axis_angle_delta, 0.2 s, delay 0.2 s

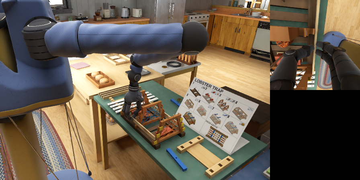R 499 -148 857, -7 -5 -100, -98 -19 7, 1, tips 0 -12 175, 15 11 177, -15 11 178. Camera 96 -1127 1575, 35 82 -45, 92 -39 1

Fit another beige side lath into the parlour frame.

position: 0.0 -0.2 -1.0; rotation: 0.97 0.24 -0.02 0.8; gripper: 0.0; thumb: 0.0 2.2 -1.2; index: 0.0 -1.8 -0.9; middle: 0.0 -1.7 -0.8
